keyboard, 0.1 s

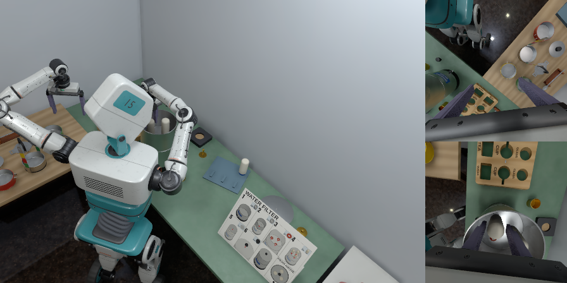R -198 1307 1365, 0 100 0, 75 0 66, 56. L -579 1180 1268, 0 100 0, -100 0 -5, 128. Base. Camera 1586, 8 72 69, 99 -11 0

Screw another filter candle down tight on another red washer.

R> q11
